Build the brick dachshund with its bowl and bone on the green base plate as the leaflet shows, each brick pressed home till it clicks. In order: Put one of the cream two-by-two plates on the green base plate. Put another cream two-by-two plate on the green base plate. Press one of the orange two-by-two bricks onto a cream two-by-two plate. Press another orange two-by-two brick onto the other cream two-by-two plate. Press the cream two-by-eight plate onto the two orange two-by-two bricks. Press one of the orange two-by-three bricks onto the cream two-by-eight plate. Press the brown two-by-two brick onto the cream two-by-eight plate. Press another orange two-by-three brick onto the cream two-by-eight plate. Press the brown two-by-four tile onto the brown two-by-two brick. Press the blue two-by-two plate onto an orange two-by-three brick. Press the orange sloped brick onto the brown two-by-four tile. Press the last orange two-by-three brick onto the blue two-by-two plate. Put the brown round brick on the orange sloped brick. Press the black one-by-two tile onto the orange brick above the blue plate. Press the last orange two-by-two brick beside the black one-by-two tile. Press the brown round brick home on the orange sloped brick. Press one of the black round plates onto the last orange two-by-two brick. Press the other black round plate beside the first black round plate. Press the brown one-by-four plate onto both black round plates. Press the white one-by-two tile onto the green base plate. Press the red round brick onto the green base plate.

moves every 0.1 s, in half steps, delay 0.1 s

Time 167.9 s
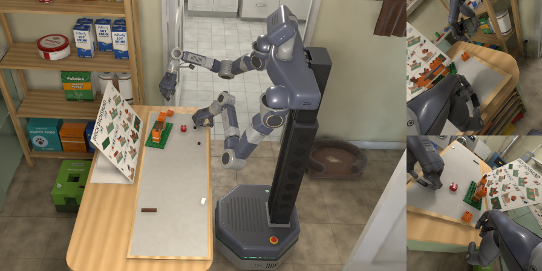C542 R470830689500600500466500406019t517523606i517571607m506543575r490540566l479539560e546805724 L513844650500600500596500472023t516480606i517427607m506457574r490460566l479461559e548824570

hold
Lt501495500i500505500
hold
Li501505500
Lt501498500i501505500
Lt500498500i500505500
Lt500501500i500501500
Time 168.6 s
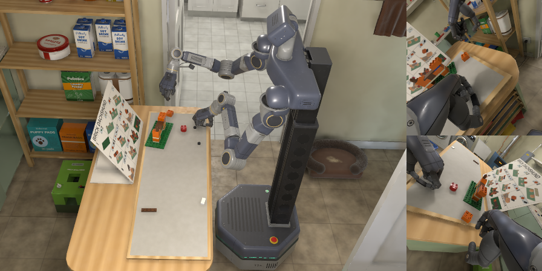C542 R470830689500600500466500406019t517523606i517571607m506543575r490540566l479539560e546805724 L513844650500600500596500472016t517476606i518433608m506457574r490460566l479461559e548824570

Lt500498499i500502498m500500497r500500497l500500498
Ll501500497
L501488497t500496499i501505499m500500497r500500497
L501464497m500500497r500500497l501499497
L483444497m500500497r500500497e456474514
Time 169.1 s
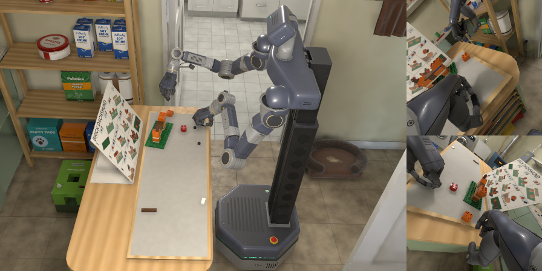C542 R470830689500600500466500406019t517523606i517571607m506543575r490540566l479539560e546805724 L513842650500600500596500472015t517475607i517433608m506456570r490460562l479461556e548824571

L452436497500498500500m500500497r500500497l500500498e441462514
L425438494500496500500m500500497r500499498l500500498
L411444494500494500500
L402454492500494500500m500499498r499499499l500499499
L399464492500494500500
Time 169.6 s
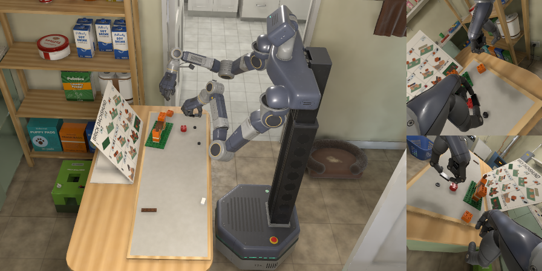C542 R470830689500600500466500406019t517523606i517571607m506543575r490540566l479539560e546805724 L496827649500600500597500475015t517475607i518433608m507456566r490459559l479460553e534815574

L398470490501494502500r500499499l500499499e459458504
L399472492501494502500e462456505
L408474493e467458508
L423480495501496502500e472464509
L445492494
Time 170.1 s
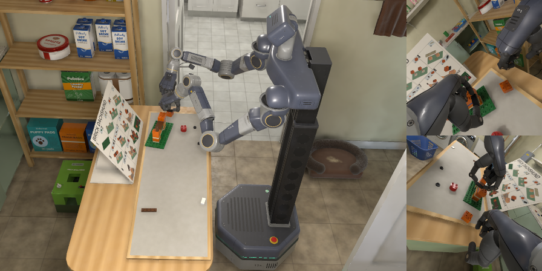C542 R470830689500600500466500406019t517523606i517571607m506543575r490540566l479539560e546805724 L469819647501600500598499480016t517475607i518433609m506455565r490458558l479459552e524803577

L468508496
L485516496
hold
hold
hold
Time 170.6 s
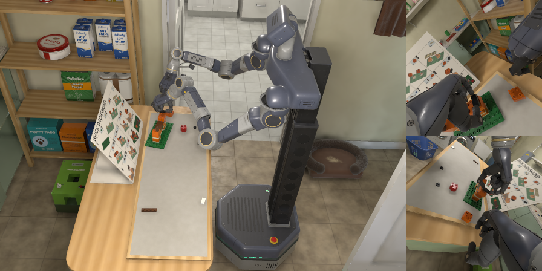C542 R470830689500600500466500406019t517523606i517571607m506543575r490540566l479539560e546805724 L462821647500600500598500481016t517475607i518433609m506455565r490458558l479459552e522801577

hold
L502502496500498500500
hold
L503502498
L502504499
L502504499
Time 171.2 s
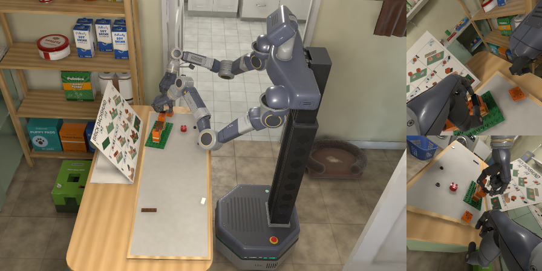C542 R470830689500600500466500406019t517523606i517571607m506543575r490540566l479539560e546805724 L462821647500600500598500482016t517475607i518433609m506455565r490458558l479459552e522801577

hold
hold
L503502498t500495498i501507497m500500499r499499499
L503504498t500494497l500499499
L502508496i501508496m500500498r500499498
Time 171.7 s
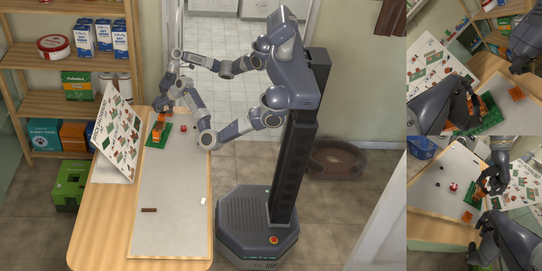C542 R470830689500600500466500406019t517523606i517571607m506543575r490540566l479539560e546805724 L462822647500600500598500482016t517475607i517433608m506455564r490458557l478459552e522801577

L502512496
L502512496i501508497
L502512496
hold
hold
